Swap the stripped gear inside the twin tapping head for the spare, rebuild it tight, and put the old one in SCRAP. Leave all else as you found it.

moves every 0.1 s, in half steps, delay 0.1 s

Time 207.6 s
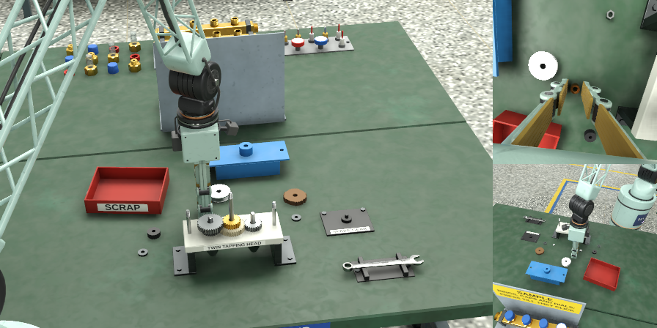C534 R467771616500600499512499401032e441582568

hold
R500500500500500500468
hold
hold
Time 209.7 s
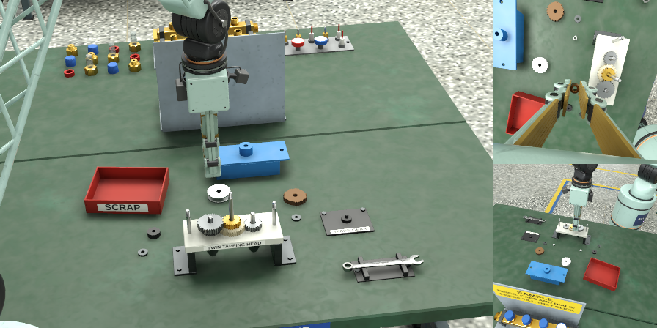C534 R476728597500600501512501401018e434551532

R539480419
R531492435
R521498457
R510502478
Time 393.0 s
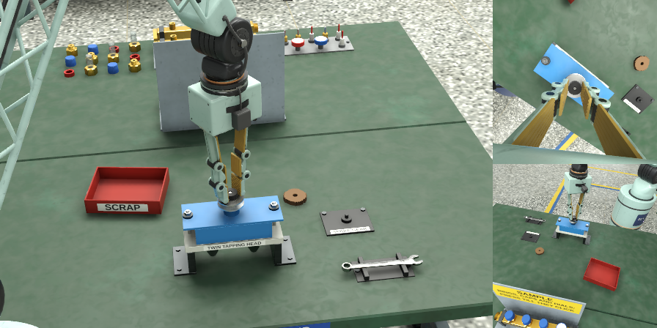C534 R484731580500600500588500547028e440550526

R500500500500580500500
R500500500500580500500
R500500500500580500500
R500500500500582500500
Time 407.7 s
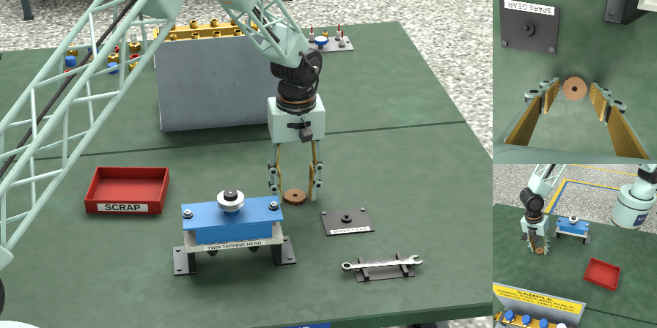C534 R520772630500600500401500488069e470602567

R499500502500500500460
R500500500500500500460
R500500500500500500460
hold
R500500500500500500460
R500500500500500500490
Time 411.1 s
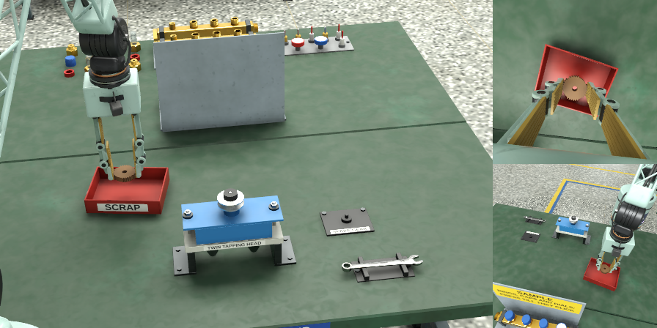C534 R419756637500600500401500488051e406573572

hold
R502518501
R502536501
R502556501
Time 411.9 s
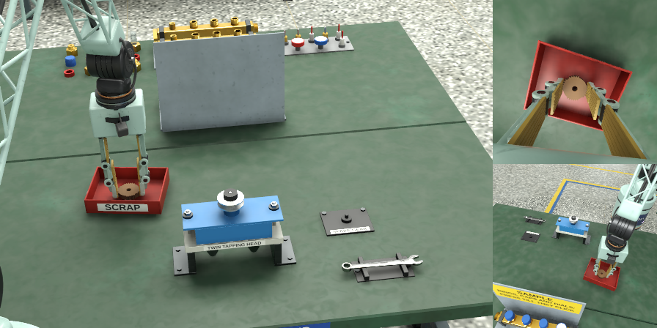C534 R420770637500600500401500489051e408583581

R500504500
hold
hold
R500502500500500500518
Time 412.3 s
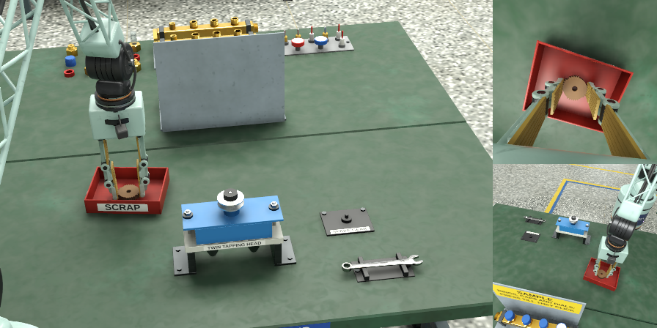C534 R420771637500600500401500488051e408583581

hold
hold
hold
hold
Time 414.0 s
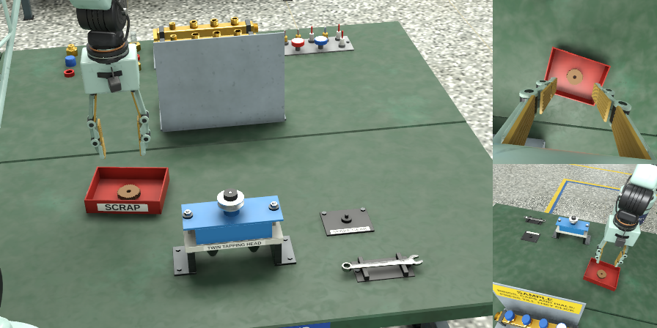C534 R419741637500600500401500489081e405565563

hold
hold
hold
hold
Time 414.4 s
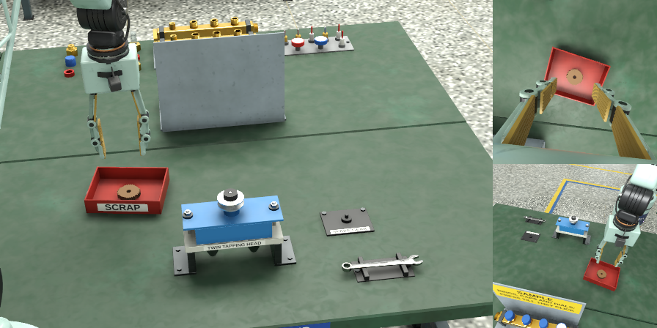C534 R419741637500600500401500489080e405565563

hold
hold
hold
hold
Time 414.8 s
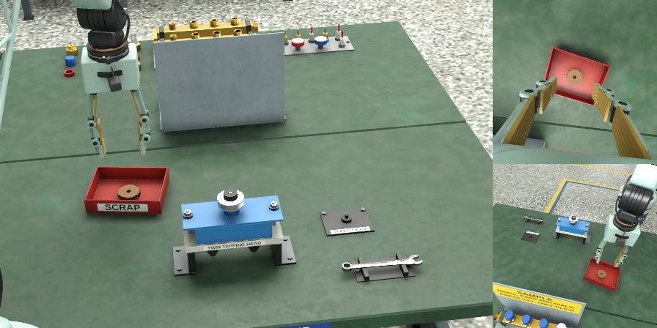C534 R419741637500600500401500489080e405565563

done
